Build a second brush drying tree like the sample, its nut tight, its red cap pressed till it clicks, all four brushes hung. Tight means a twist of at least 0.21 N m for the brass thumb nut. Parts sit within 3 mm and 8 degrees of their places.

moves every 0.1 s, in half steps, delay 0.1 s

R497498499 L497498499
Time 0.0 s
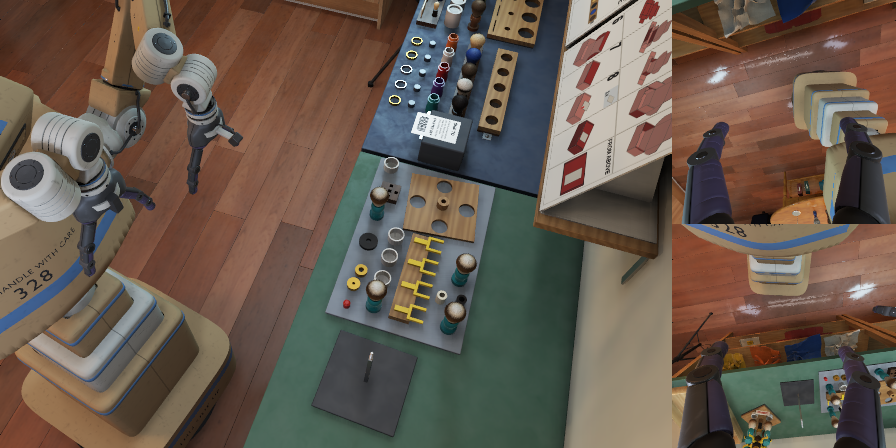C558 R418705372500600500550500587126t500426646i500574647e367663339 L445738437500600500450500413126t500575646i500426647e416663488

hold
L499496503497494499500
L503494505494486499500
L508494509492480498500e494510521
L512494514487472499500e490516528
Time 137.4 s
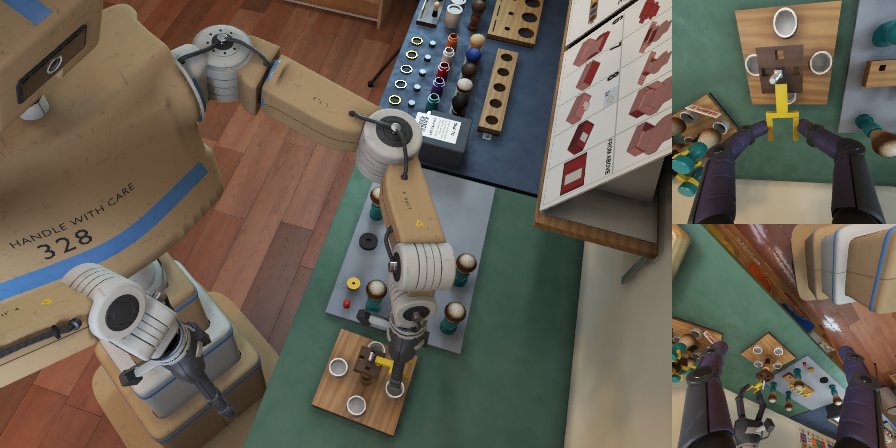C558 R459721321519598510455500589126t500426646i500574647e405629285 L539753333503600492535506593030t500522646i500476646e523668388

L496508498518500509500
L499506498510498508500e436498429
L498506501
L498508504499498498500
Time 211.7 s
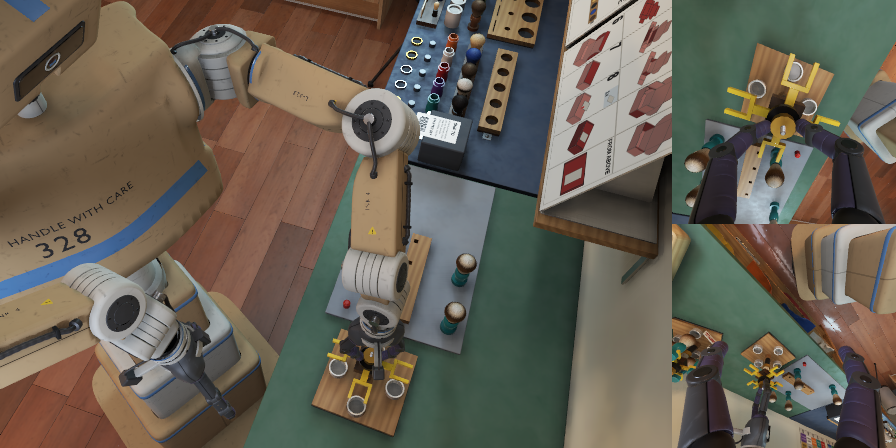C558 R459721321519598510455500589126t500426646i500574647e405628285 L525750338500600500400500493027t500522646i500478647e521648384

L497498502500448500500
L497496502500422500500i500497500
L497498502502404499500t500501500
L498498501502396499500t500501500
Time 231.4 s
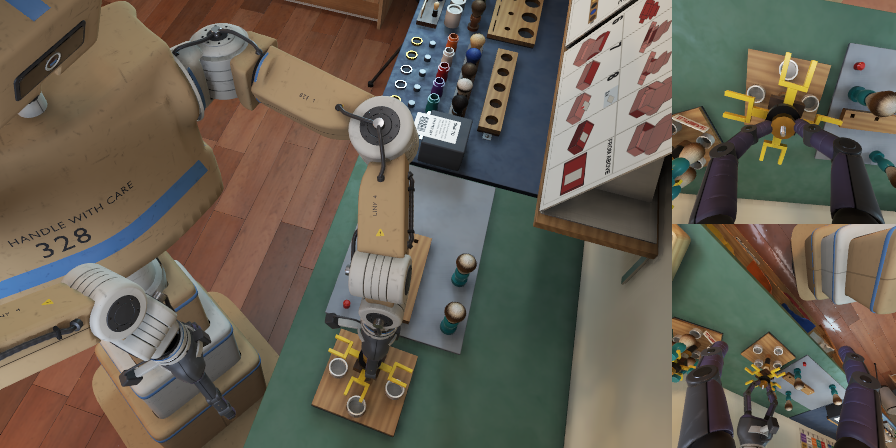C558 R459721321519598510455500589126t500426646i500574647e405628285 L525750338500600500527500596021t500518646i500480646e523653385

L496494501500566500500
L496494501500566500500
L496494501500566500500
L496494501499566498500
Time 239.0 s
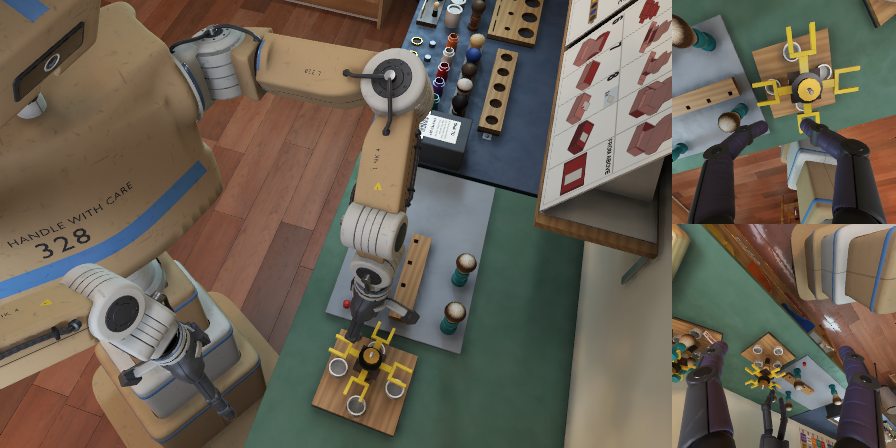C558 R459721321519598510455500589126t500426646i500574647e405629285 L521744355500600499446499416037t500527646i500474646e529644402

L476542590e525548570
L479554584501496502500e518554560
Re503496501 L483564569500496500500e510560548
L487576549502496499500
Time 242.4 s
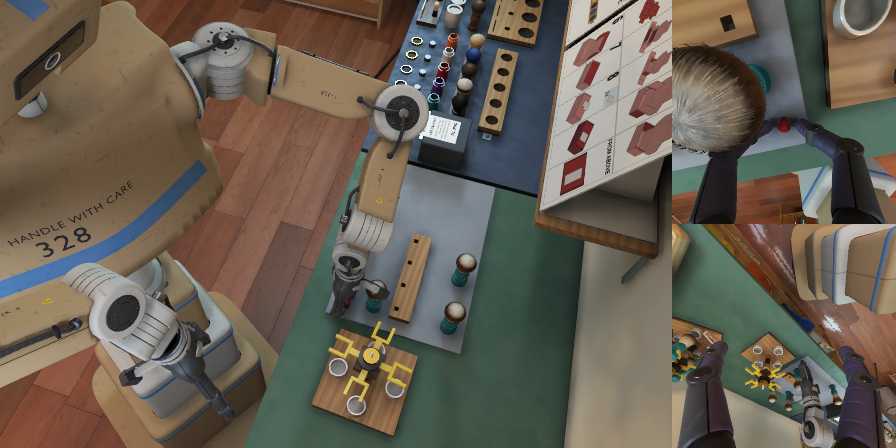C558 R459721321519598510455500589126t500426646i500574647e405628285 L516783379499600499450499413021t500519646i500481646e531673415

Lt500495500i500505500
Lt500495500i500505500
Lt500495500i500505500
Lt500499499i500501499
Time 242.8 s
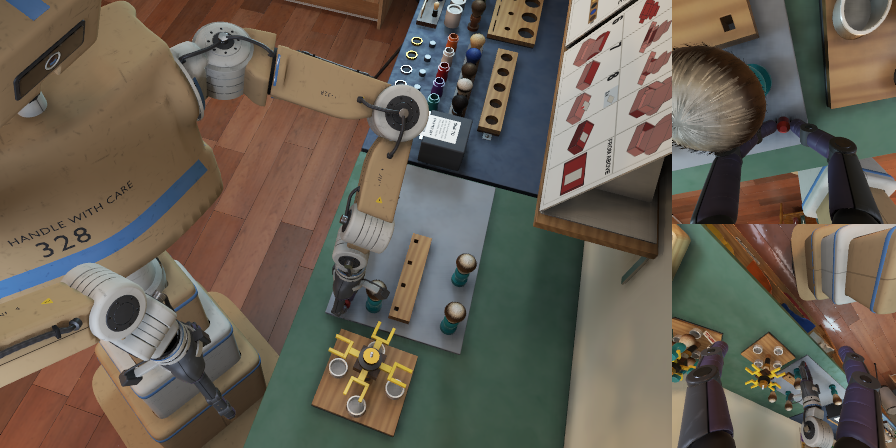C558 R459721321519598510455500589126t500426646i500574647e405628285 L516783379499600499450499413013t500514647i500485647e531673415

Lt500494497i500509496
Lt500488494i500518492
Lt500485493i500522490
Lt500486494
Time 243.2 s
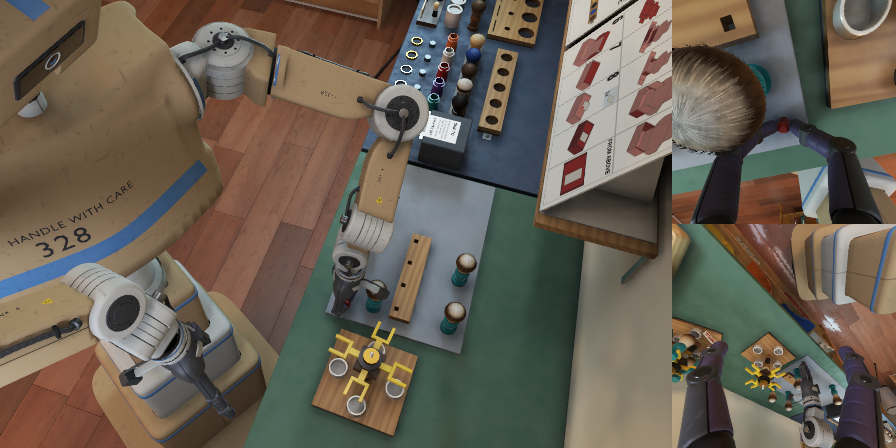C558 R459721321519598510455500589126t500426646i500574647e405628285 L516783379499600499450499413010t500513645i500486646e531673415

hold
hold
L497476499
L497454499
L497430499
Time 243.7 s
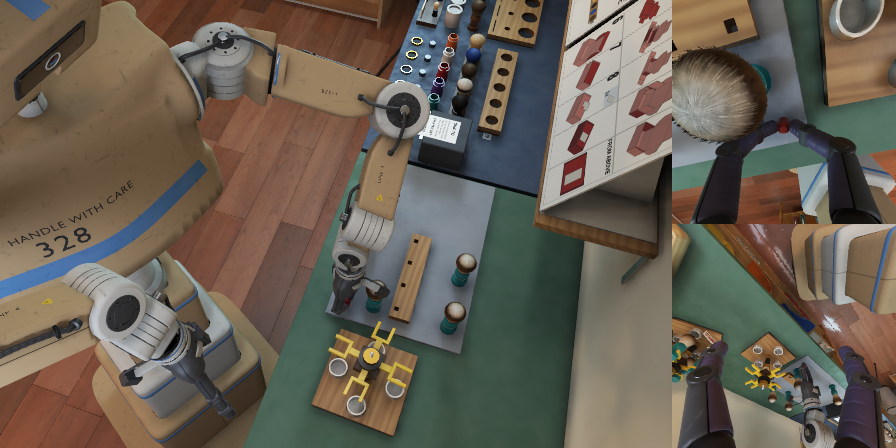C558 R459721321519598510455500589126t500426646i500574647e405628285 L516778379500600499450499413010t500513645i500486646e532671416

L498416497502502499500
L503410479502510499500
L508414458500518500500
L511424437500526500500
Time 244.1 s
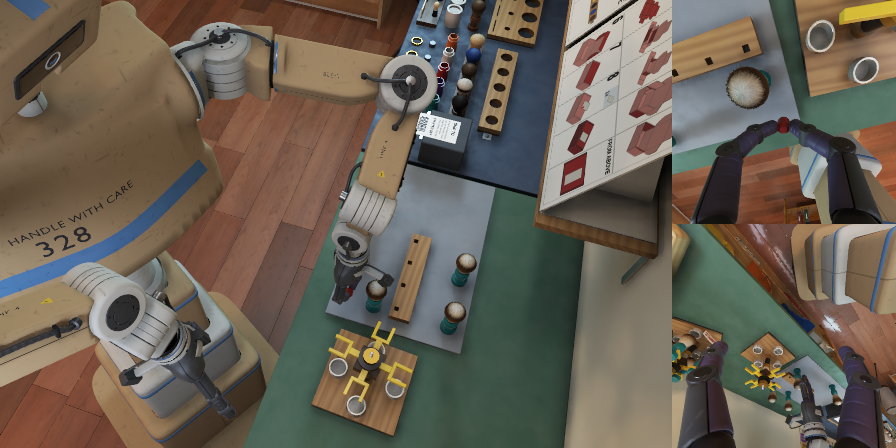C558 R459721321519598510455500589126t500426646i500574647e405628285 L517760374500600499444499417010t500513645i500486646e533660417

L512434425503532501500
L515440421503534501500
L515440418502534499500
L515438418501534497500
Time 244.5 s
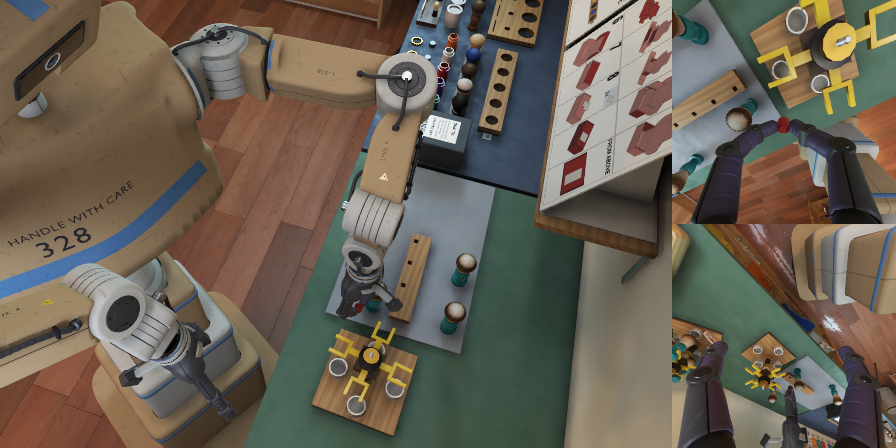C558 R459721321519598510455500589126t500426646i500574647e405628285 L521746357500600500425500434010t500513645i500486646e531652404

L515440418499534498500e471458435
L514446426500532500500
L512452432500528500500
L507480457499518498500
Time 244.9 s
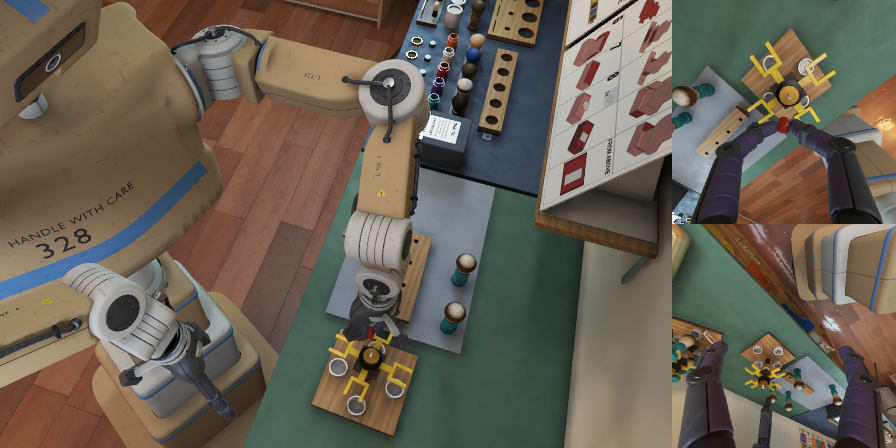C558 R459721321519598510455500589126t500426646i500574647e405628285 L525735341499600500411500454010t500513645i500486646e524644390

L502506482499510498500
L499510496
hold
hold
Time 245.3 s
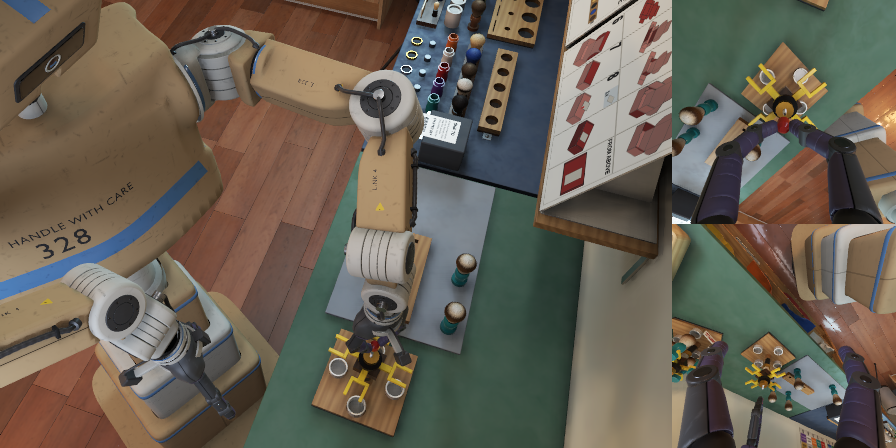C558 R459721321519598510455500589126t500426646i500574647e405628285 L525736338500600500409500458010t500513645i500486646e523645388

hold
L496498501
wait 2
L495498503
hold
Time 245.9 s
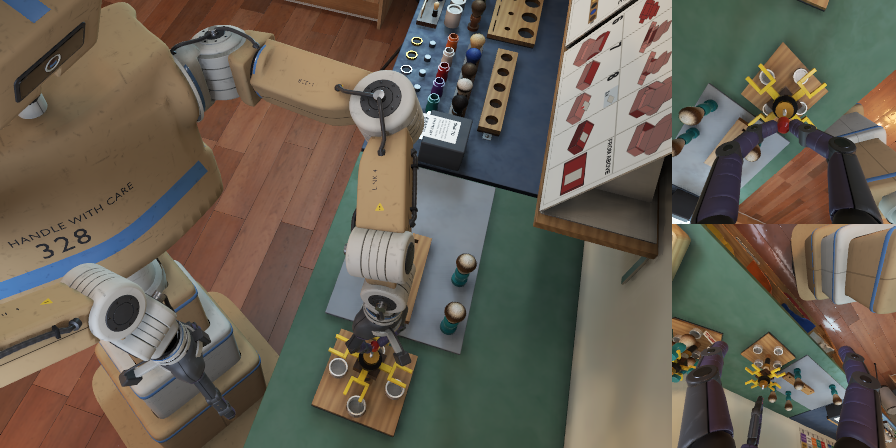C558 R459721321519598510455500589126t500426646i500574647e405628285 L525737338500600500409500458010t500513645i500486646e523645388

hold
hold
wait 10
L496506501
L496518501
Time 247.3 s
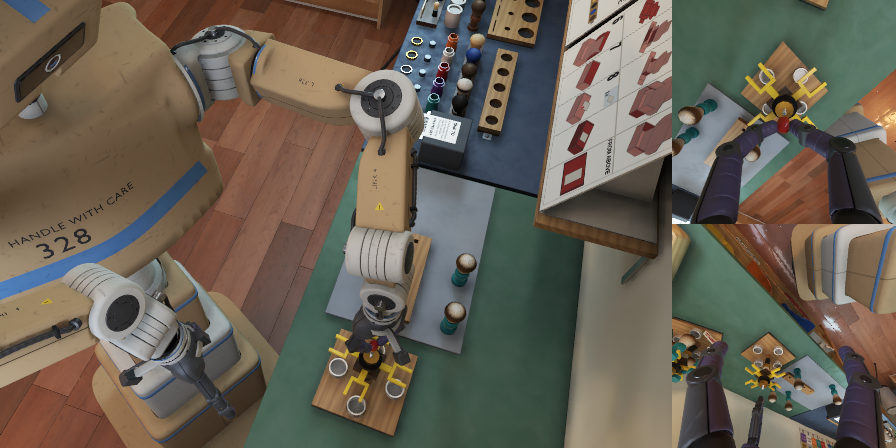C558 R459721321519598510455500589126t500426646i500574647e405628285 L525737338500600500409500457010t500513645i500486646e523645388

L497522499
L496518498500500500500
L496514501
L496510501
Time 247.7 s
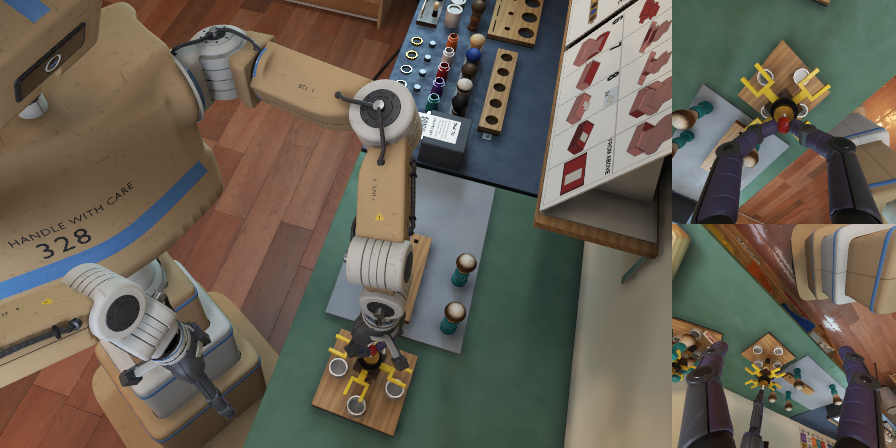C558 R459721321519598510455500589126t500426646i500574647e405628285 L525742338500600500410500457010t500513645i500486646e523648387

L496508501
L496506501
L497502502
hold
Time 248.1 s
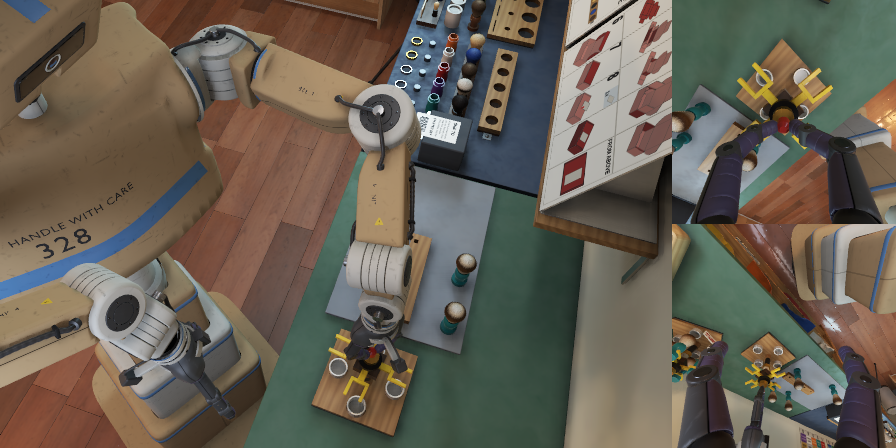C558 R459721321519598510455500589126t500426646i500574647e405628285 L525744338500600500410500457010t500513645i500486646e523649386

hold
hold
L496500501t500480490i500530483
L496504501t500477488i500534480
L498506501
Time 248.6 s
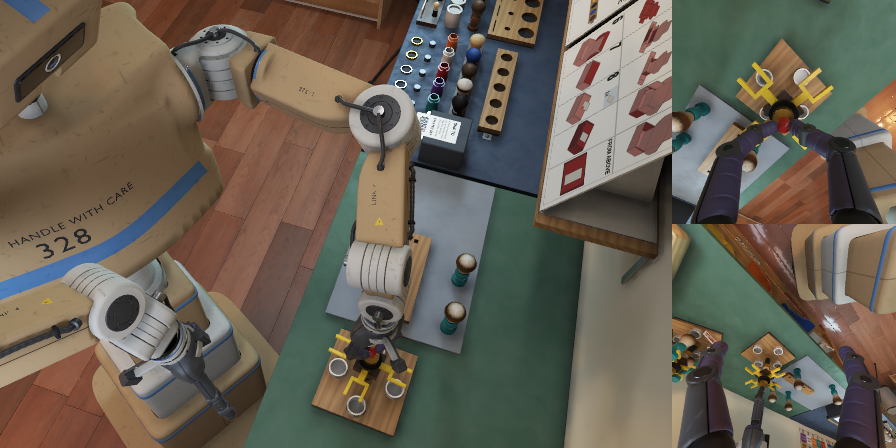C558 R459721321519598510455500589126t500426646i500574647e405628285 L525745338500600500410500457009t500513645i500487646e523650386

L498504501
L497504502
L497508502
L497510502
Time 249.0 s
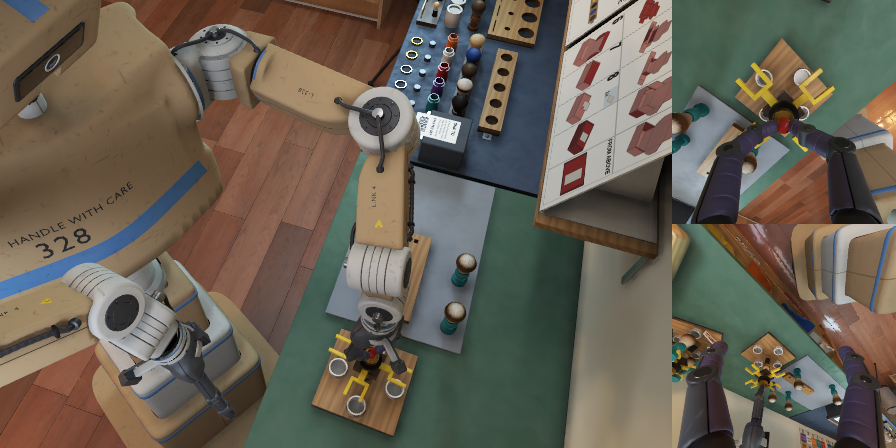C558 R459721321520598510455500589126t500426646i500574647e405628285 L525746338500600500409500457009t500512645i500487645e523650386

L497512502
hold
hold
hold
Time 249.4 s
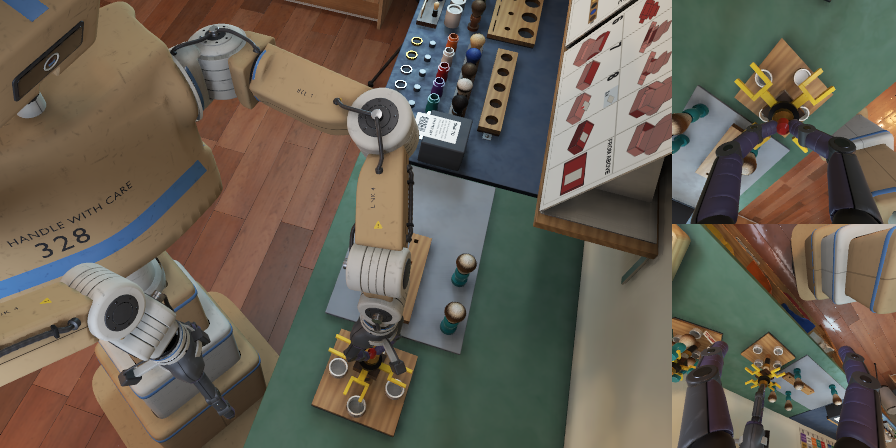C558 R459721321519598510455500589126t500426646i500574647e405628285 L525746338500600500409500458009t500512645i500487645e523651386

hold
L497502502
L497498502
L497494502
L497492502
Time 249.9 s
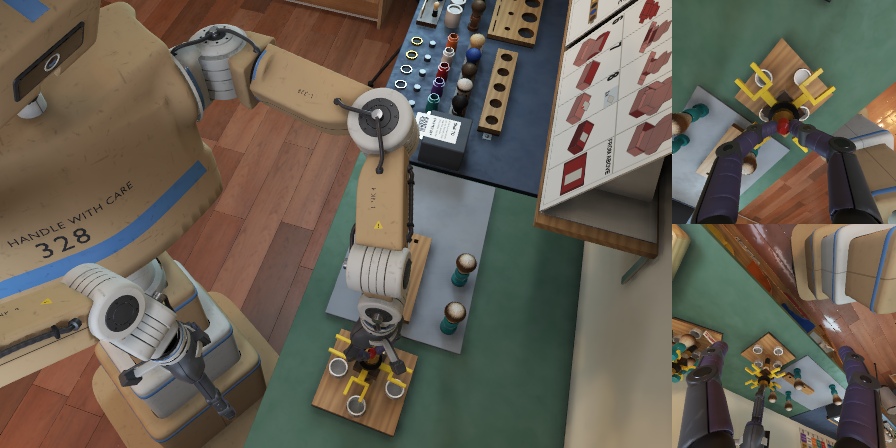C558 R459721321519598510455500589126t500426646i500574647e405628285 L525746338500600500409500457009t500512645i500487645e523651386

L497492502
hold
hold
Lt500488495i500518492
L496492501t500500499i500501500
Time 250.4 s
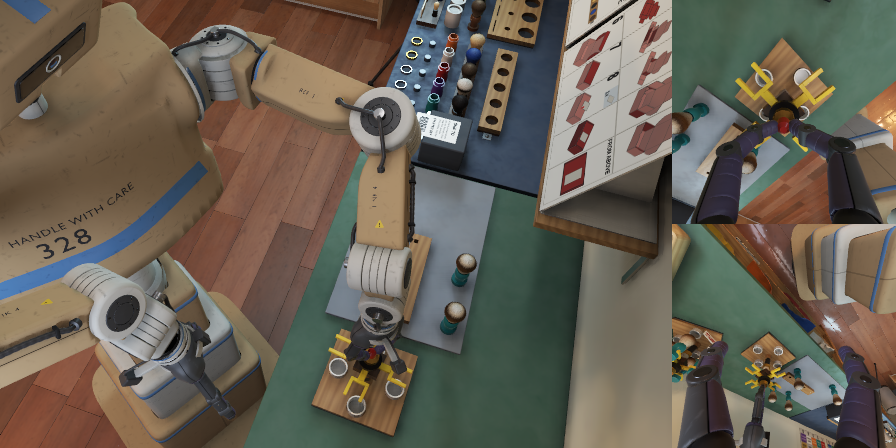C558 R459721321519598510455500589126t500426646i500574647e405628285 L525746338500600500410500457010t500513645i500487646e523650386

L496490501t500502500i500498500
L496490501t500504500i500496500
L497486499t500506500i500495499
L497480502t500506500i500495500
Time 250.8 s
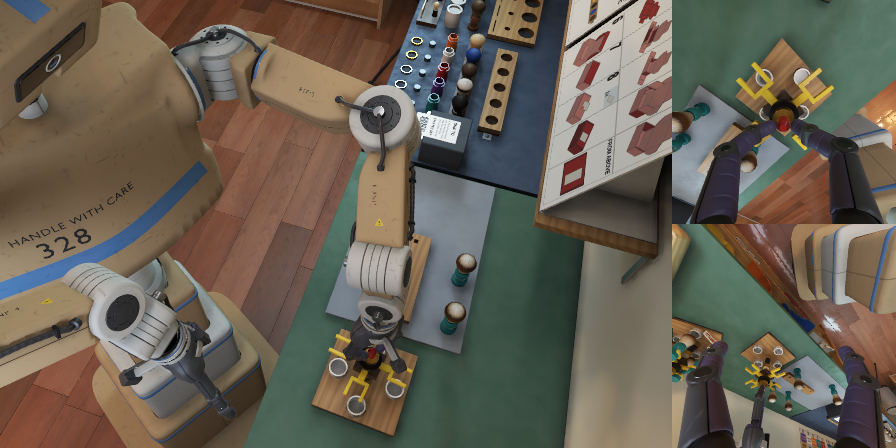C558 R459721321519598510455500589126t500426646i500574647e405628285 L525744338500600500410500457018t500518645i500483646e523649386

L493464507
L485450517
L469446540
L454450561t500500501
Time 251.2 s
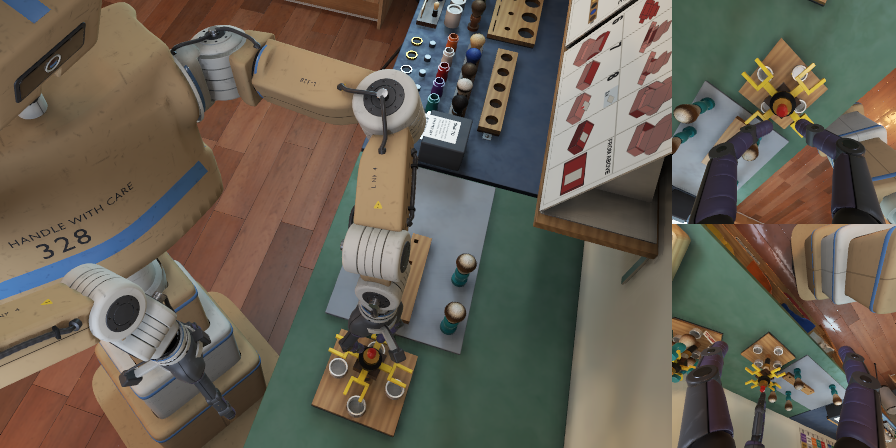C558 R459721321519598510455500589126t500426646i500574647e405628285 L520734344500600499409500458026t500521645i500479646e525643392

L450456566e513462544
L454462561e505460537
L467484541
L481506522
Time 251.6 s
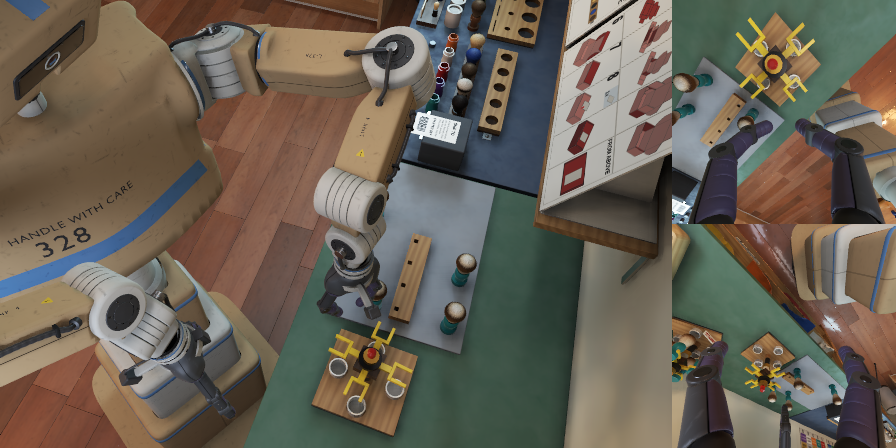C558 R459721321519598510455500589126t500426646i500574647e405628285 L513728354501600499409500458026t500521646i500479646e528637401

L491508508
hold
hold
hold
B500501503
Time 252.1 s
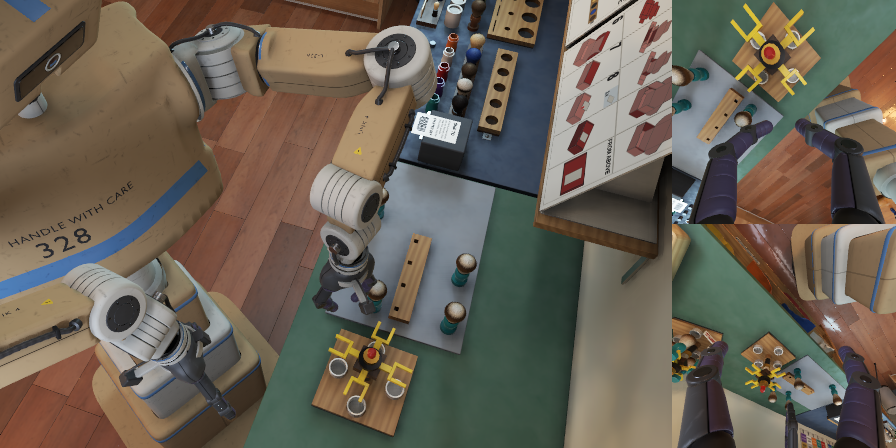C558 R459721321519598510455500589126t500426646i500574647e405628285 L512730355500600500409500457026t500521646i500479646e528637401

B501502514
B503504528
B504507542
B505509553
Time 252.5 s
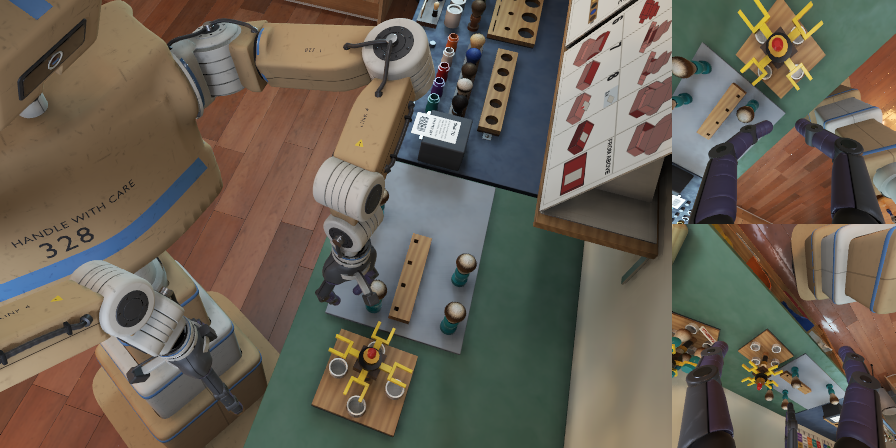C558 R465721325519598512448500585126t500426646i500574647e415628286 L516729364500600500413500450026t500521646i500479646e528637412

B505510561
B506511569
B506512573
B506512572
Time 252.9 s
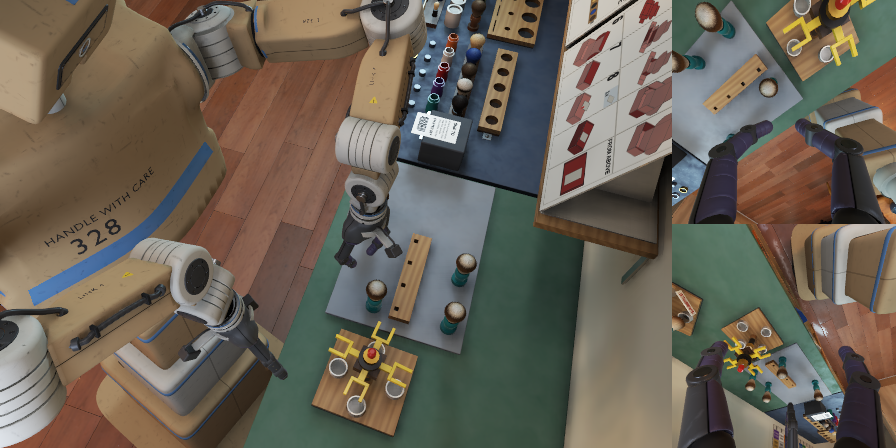C558 R479721338516598514434500575126t500426646i500574647e440628291 L522730385500600500423500436026t500521646i500479646e524637437

B506511567
B506510560
B505508551
B503506538
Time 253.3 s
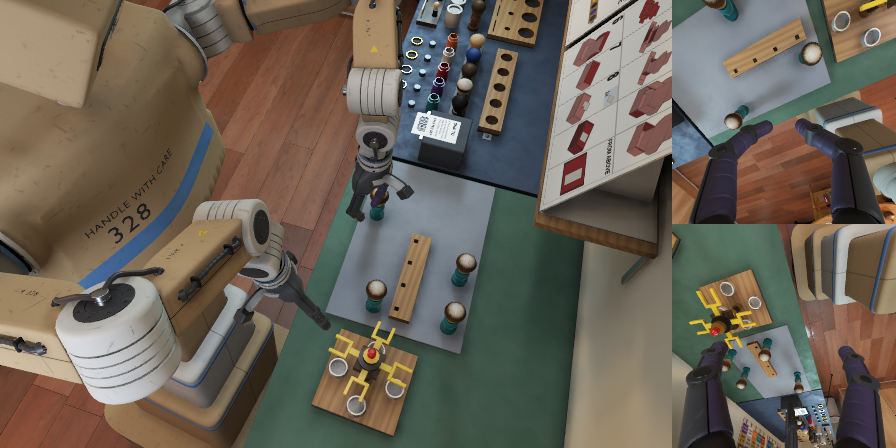C558 R491721355513598517420500560126t500426646i500574647e460628300 L524730410500600500437500422026t500521646i500479646e517637460

B502504525
B501502511
hold
hold
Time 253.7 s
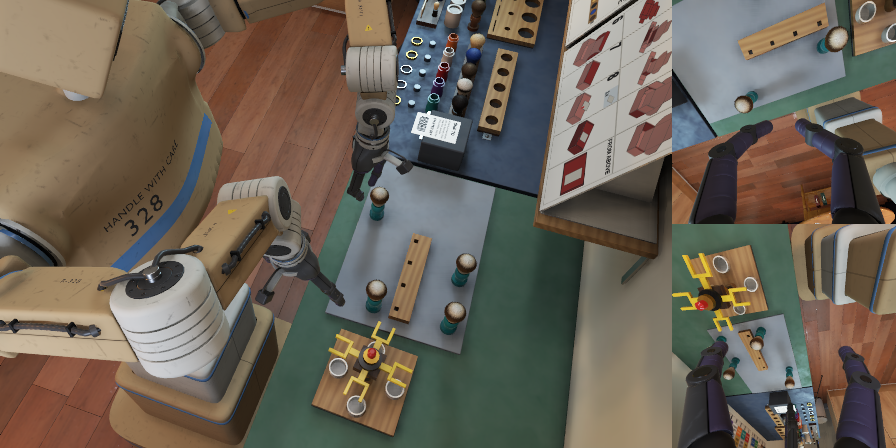C558 R494721361512598518417500555126t500426646i500574647e465628303 L524730417500600500442500418026t500521646i500479646e514637465

L497498499
hold
hold
hold
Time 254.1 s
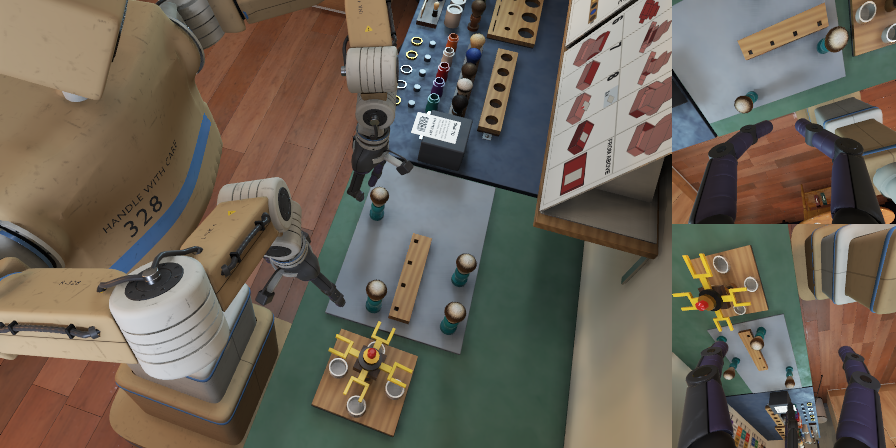C558 R494721361512598518417500555126t500426646i500574647e465628303 L524730417500600500442500418026t500521646i500479646e514638465

hold
L496498498
R497508499e510544486 L497506499e505534504
R497520499e517586479 L497520499e508570509
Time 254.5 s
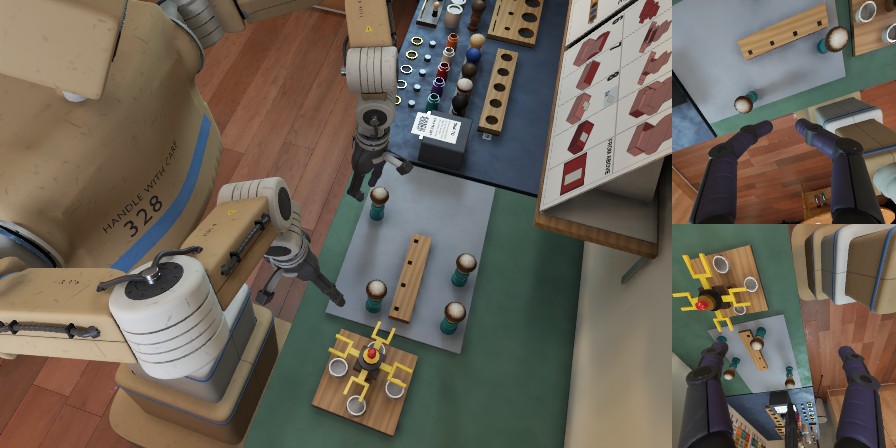C558 R494722361512598518417500555126t500426646i500574647e466632302 L523731417500600500442500418026t500521646i500479646e515640465

R498528497e517598482 L497528499e509584506
R499522498e512584489 L497522499e507568503
Re509556496 Le502532499
R494500499
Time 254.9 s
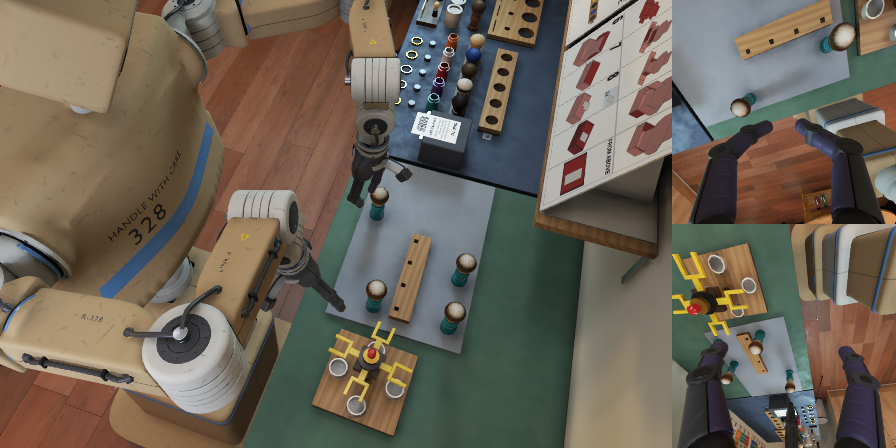C558 R494726361512598518417500555126t500426646i500574647e469649299 L524735417500600500442500418026t500521646i500479646e516654467

hold
hold
hold
R497498499t500507500i500493500 L496506486497498495500t500507500i500493501e501498490
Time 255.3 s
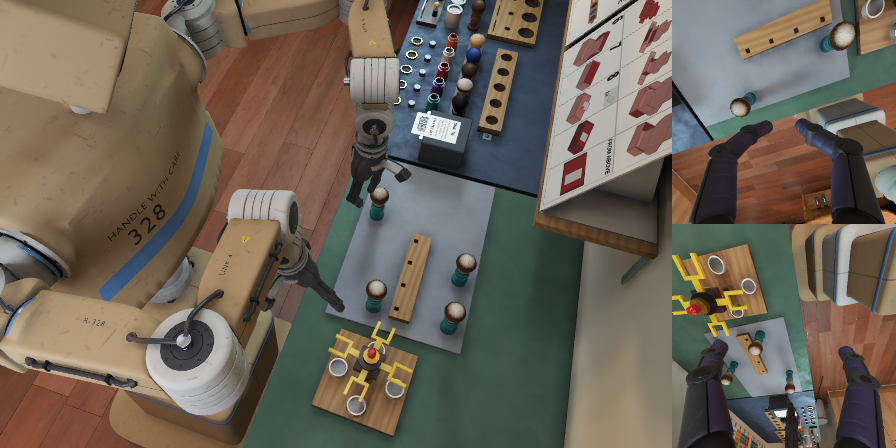C558 R494726361512598518417500555126t500426646i500574647e469650299 L524735417500600500442500418026t500521646i500479646e516654467

Rt500512500i500488500 L493518471494498487500t500515500i500485501e503494486
Rt500511500i500489500 L490530456488496479500i500486500e503496476
Rt500509499i500490499 L488538446485496474500e506502465
Rt500507500i500489500 L489542440482496473500e507522457
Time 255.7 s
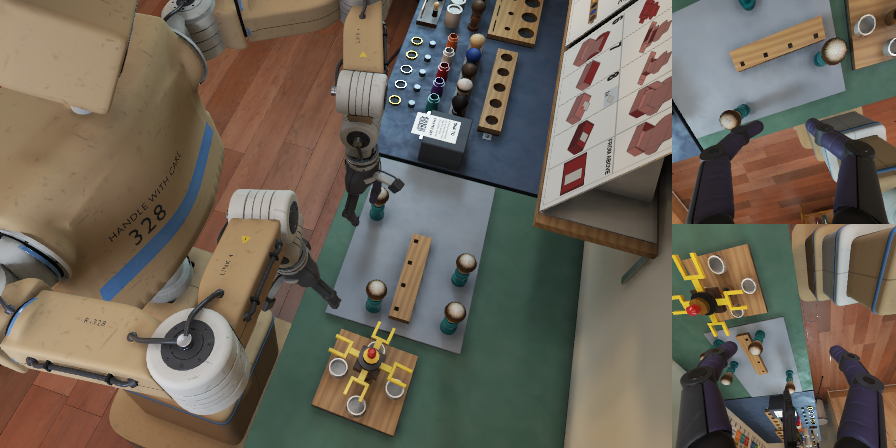C558 R494726361512598518417500555105t500439646i500560647e469650299 L523742408514599493444502417054t500536646i500465647e517653461

Rt500505500i500489500 L488542438482494473500
Rt500506500i500488500 L487546437481494472500
Rt500507500i500489500 L487546437478496471500
Rt500507500i500489500 L486542439480496473500
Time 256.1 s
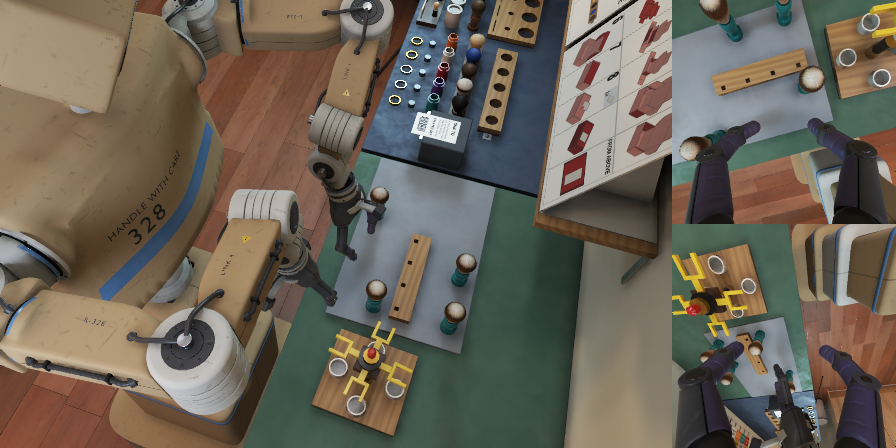C558 R494726361512598518417500555083t500447646i500546647e469650300 L522752394533592481448501415056t500536646i500464646e518662450

Rt500508500i500488500 L486538447482496476500
Rt500508500i500489500 L491528461488496482500
Rt500508500i500495500 L492518474491498487500
Rt500508500i500496500 L496508486
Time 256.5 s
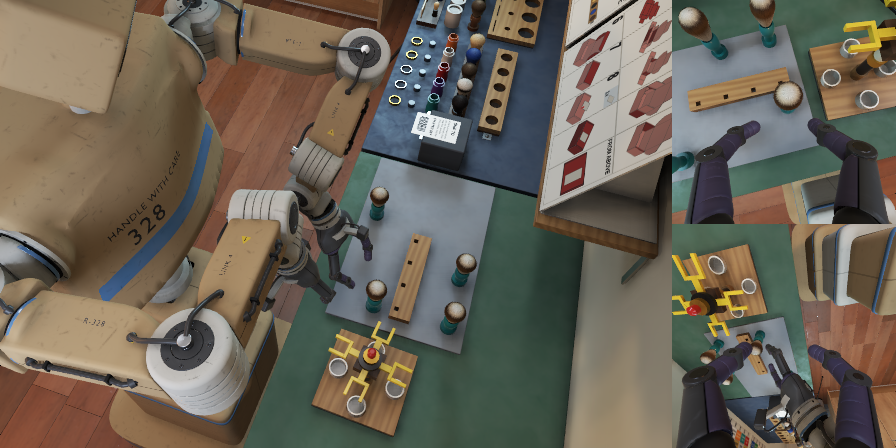C558 R494726361512598518417500555061t500457646i500535647e469650300 L520759385546585474450500413056t500536646i500464646e517672441

Rt500511500
Rt500506499i500487498
Rt500503500i500499500
Rt500508499i500489498
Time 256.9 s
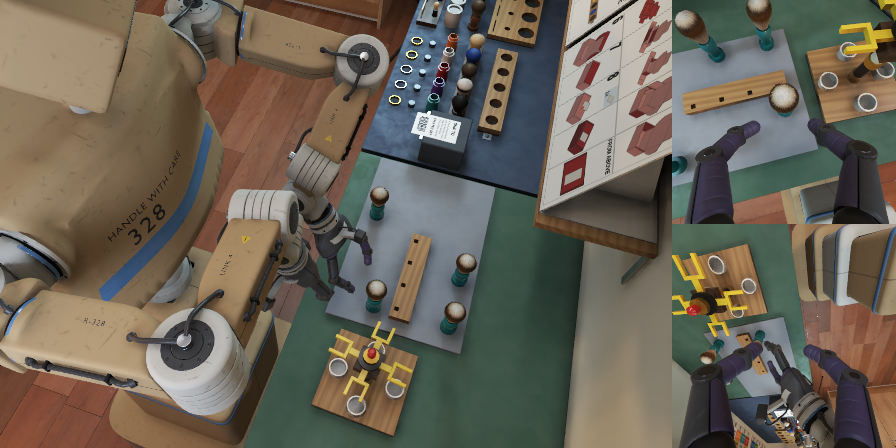C558 R494726361512598518417500555045t500465646i500527646e469650300 L521759385547584473450500413056t500536646i500464646e516672440

Rt500502500i500505500
hold
hold
Ri500503501
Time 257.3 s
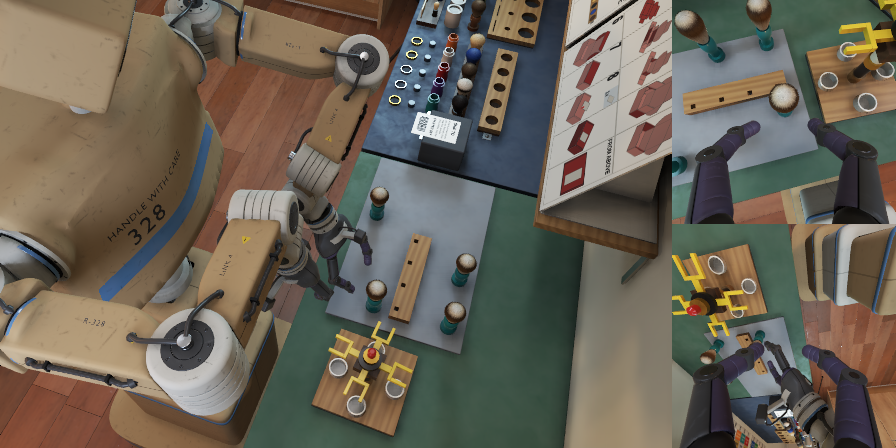C558 R494726361512598518417500555047t500468646i500531646e469650299 L521759385547584473450500413056t500536646i500464646e516672441

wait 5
R497498502
hold
hold
hold
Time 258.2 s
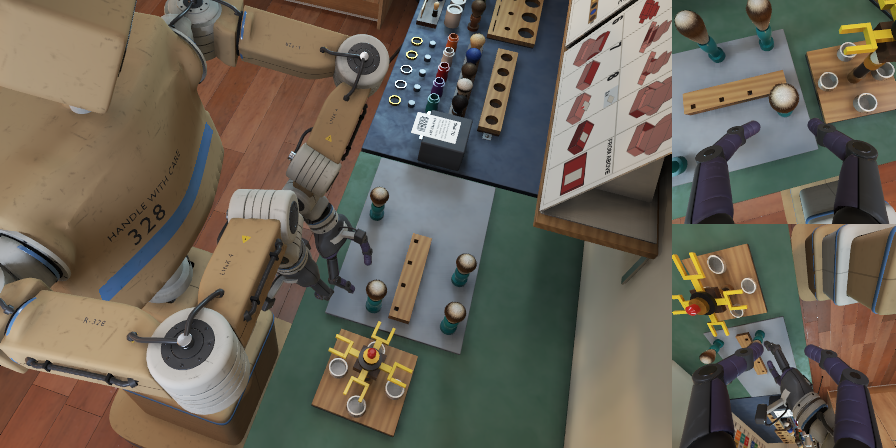C558 R494726361512598518417500555048t500468646i500532647e469650300 L521759385547584473450500413056t500536646i500464646e516672441

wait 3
L506514494
L516532487
L523544485
L527550482499500498500
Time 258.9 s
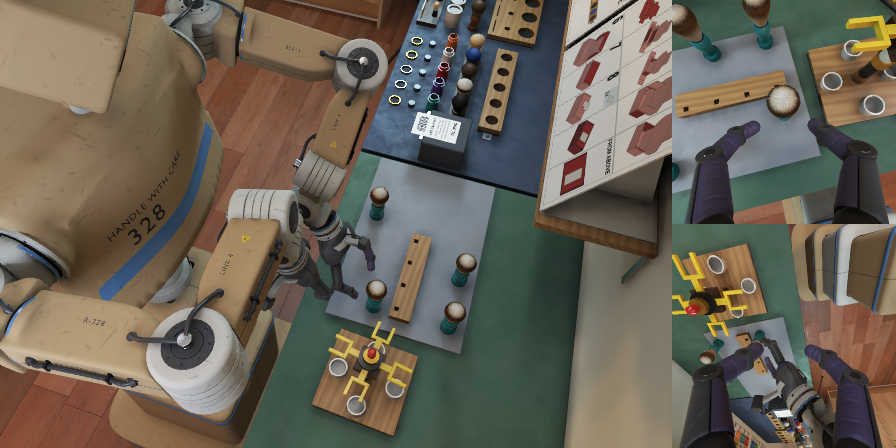C558 R494726361512598518417500555048t500468646i500532647e469650300 L524766382547584474450500413056t500536646i500464646e516676441

L522542486
L516530487497500499500
L511522491
L509518492
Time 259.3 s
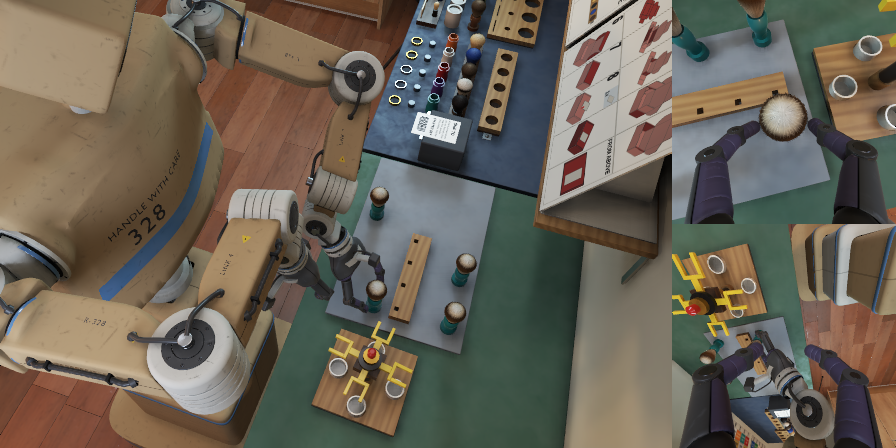C558 R494726361512598518417500555048t500468646i500532647e469650300 L529775380547584473451500413056t500536646i500464646e515681440

L504508495
L500500500
hold
hold
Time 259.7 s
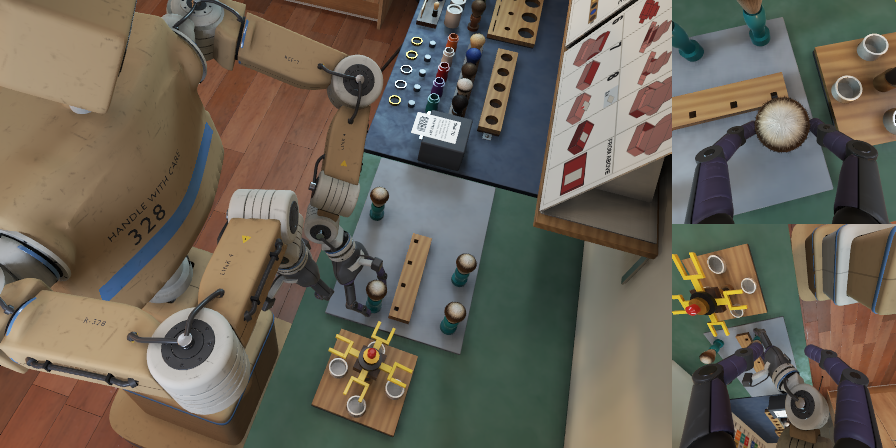C558 R494726361512598518417500555048t500468646i500532647e469650300 L530776379547584473450500413056t500536646i500464646e514682440

Lt500494499i500505500
hold
Lt500495500i500505500
Lt500496500i500505500
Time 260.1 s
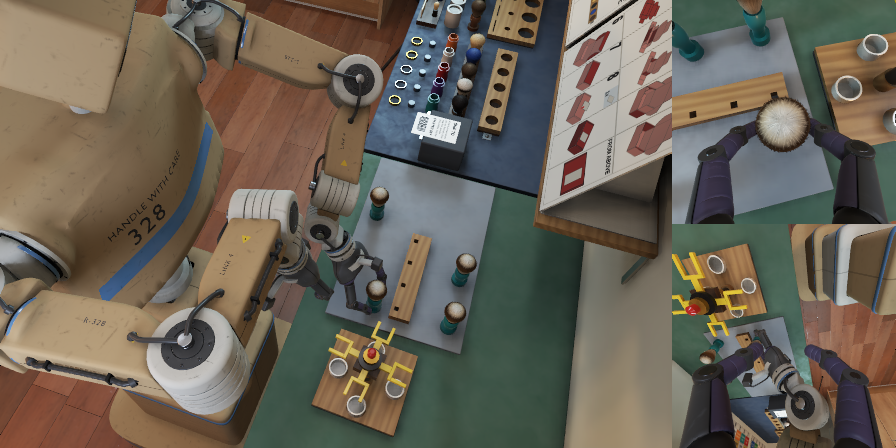C558 R494726361512598518417500555048t500468646i500532647e469650300 L530776379547584473450500413045t500530646i500469646e514682440

Lt500496500i500505500
Lt500495500i500505500
Lt500495500i500505500
Lt500496500i500505500
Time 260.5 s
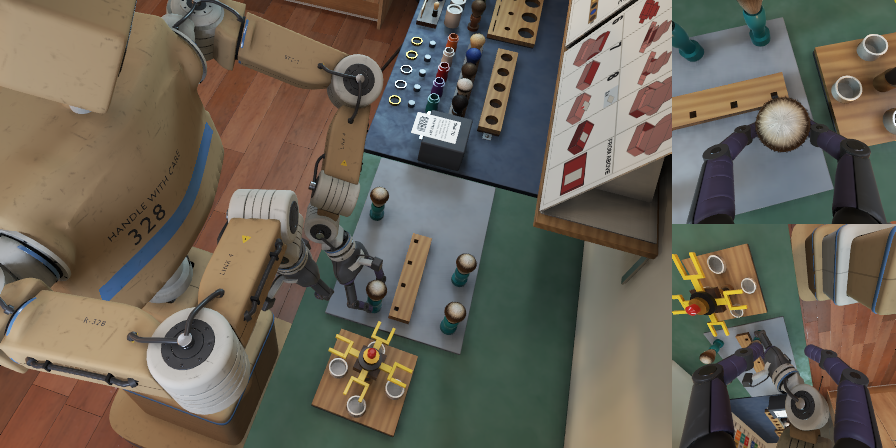C558 R494726361512598518417500555048t500468646i500532647e469650300 L530776379547584473450500413033t500524646i500474646e514682440

Lt500496500i500505500
Lt500496500i500505500
Lt500499500i500501500
Lt500497499i500506498
Lt500494498i500511497
Lt500492497i500513496
